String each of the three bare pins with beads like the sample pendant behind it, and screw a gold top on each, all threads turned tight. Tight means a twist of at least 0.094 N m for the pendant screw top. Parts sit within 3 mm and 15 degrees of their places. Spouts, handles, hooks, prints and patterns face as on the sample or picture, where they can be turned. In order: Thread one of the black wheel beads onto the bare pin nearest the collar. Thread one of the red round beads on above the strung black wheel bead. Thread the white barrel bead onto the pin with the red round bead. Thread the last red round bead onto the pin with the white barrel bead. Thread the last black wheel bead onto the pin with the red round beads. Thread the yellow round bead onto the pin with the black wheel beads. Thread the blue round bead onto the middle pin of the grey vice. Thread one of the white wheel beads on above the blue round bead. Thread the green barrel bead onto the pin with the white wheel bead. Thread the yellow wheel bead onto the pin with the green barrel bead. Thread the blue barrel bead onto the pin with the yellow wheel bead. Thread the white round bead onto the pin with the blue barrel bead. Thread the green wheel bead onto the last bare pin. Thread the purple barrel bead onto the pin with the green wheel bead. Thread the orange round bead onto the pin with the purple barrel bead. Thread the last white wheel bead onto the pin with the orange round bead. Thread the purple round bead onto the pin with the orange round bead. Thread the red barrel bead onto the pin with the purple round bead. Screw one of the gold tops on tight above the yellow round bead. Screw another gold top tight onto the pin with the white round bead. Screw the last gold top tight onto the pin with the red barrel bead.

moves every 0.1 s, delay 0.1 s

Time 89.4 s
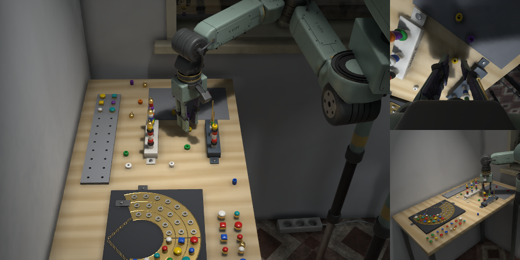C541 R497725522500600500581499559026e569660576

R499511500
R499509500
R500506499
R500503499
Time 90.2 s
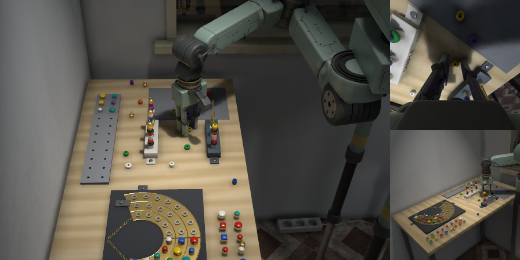C541 R497729522500600500581500559026e569662576

hold
hold
hold
hold
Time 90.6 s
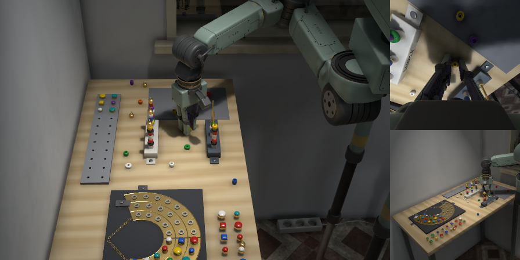C541 R497729522500600500581500559016e569662576

hold
hold
hold
R501493499500497500500
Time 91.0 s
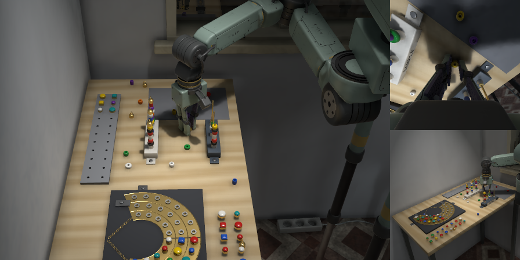C541 R497729522500600500581500559015e569662576

R502485498500494500500
R504478497500488500500
R506476497500484500500
R507475496500481500500
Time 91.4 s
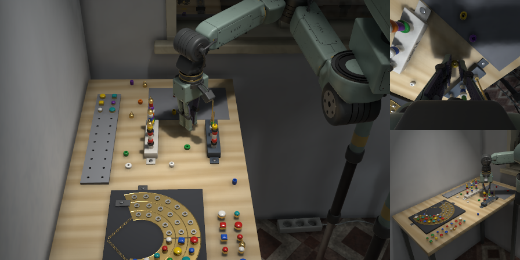C541 R498723521499600500573500568015e569660576

R508475495500480499500
R508476494500480499500
R508477494500481499500
R509476493500481500500
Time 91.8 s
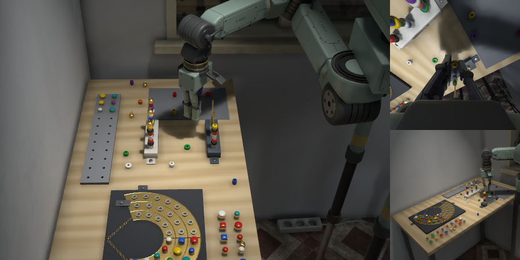C541 R501713519500600500551500586015e571658576

R509477493500481500500
R511477492500480500500
R512479492500480499500
R515482491500481499500
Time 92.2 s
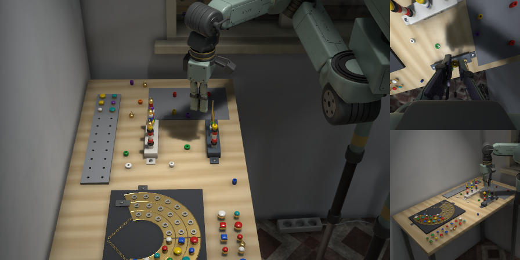C541 R506703516499600500525500597015e572656576

R517486490500481500500
R517494490500483500500
R514502492500487499500e503503502
R508505495500493499500
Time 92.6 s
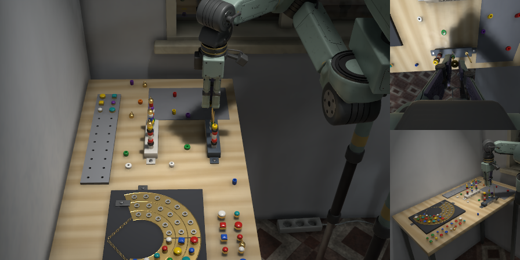C541 R512699512499600500500500600015e573657576

R504504498
hold
R500501500
hold
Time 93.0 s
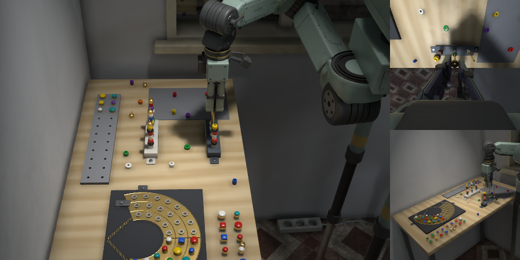C541 R514700511500600500496500600015e573657576

hold
R500504500500499500500
R500507500
R500509500
R500509500
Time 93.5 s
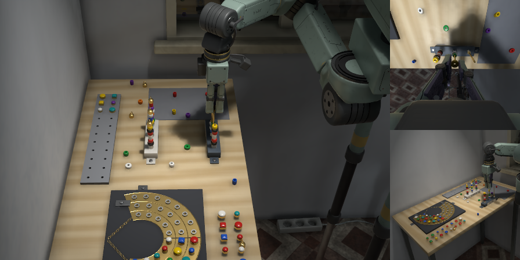C541 R514702511500600500495500600015e573658577

R500516500
R500522500
R500522500499500500500
R500516500
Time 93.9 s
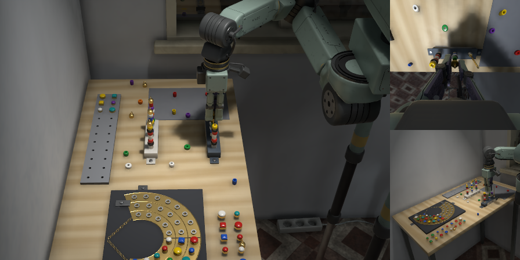C541 R514709511500600500495500600015e573661577

R500508500
hold
hold
R500499500500500500512
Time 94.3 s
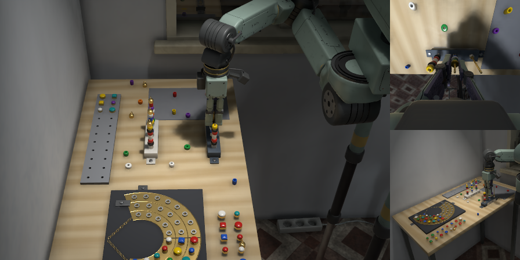C541 R514712511500600500495500600015e573664578

R500498500
R505494500
R511489499
R519486496
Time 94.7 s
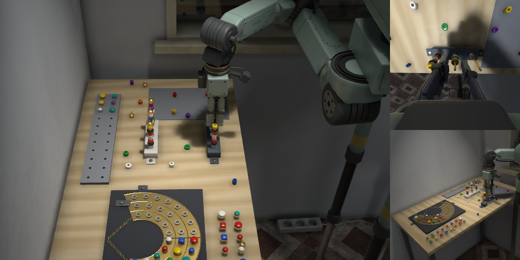C541 R515710511500600499495501600027e573663578

R525486490
R523493481500501500500
R517501471e490486493
R509510461
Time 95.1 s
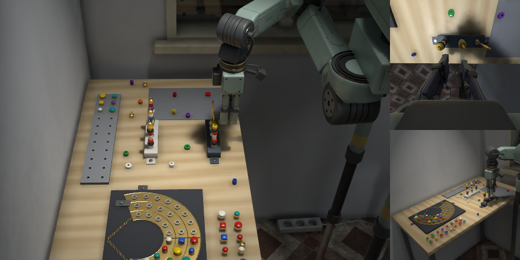C541 R524706505499600500496500600027e577660578

R505516454
R502521451
R501523452500501500500
R501523456e451501476
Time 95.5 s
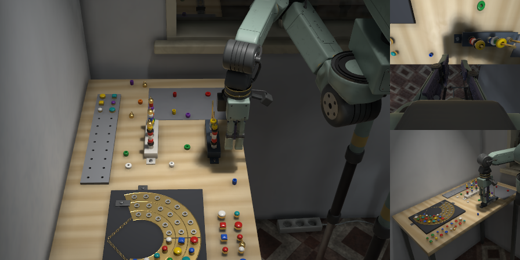C541 R526713487500600500496500600027e562654571

R502523460e452512476
R502519469e464512482
R502513480
R501507490
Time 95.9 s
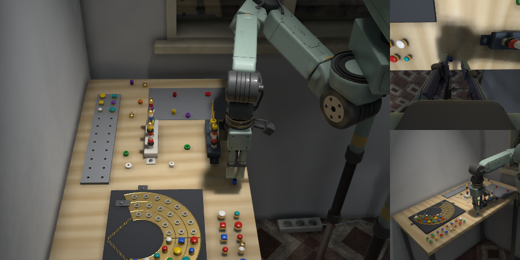C541 R527722472500600501497499600027e544656561

R500504496
hold
hold
hold
hold
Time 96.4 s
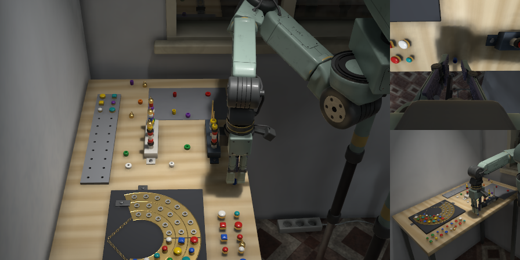C541 R527723470500600500497500600027e541656559

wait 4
R501501500500501500500
R501502500
R500504500
R500505500
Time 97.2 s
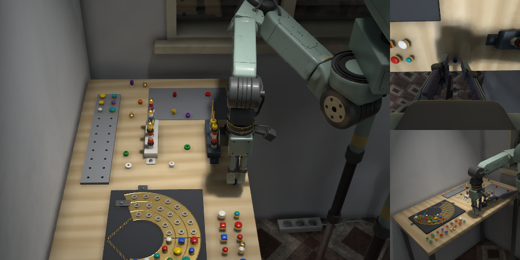C541 R527724470500600500498500600027e541656559

R500507500
R500508500
R500509499
R501509499
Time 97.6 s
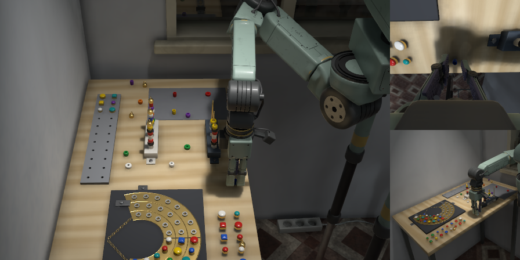C541 R527726470500600500498500600027e540657559

R501507500
R500504500
hold
hold
